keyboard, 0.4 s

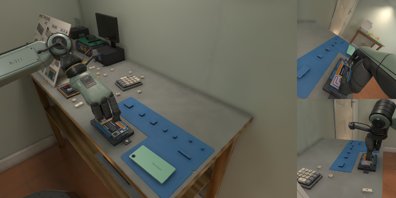R -143 411 505, 13 99 2, 69 -8 -72, 35, tips 21 20 133, 20 96 137, 8 53 89, -13 48 80. Camera 461, -1 56 83, 100 2 0

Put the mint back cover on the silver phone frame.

> d39 r7 s48 k3 q18 l1 x1 index 1 -1 0
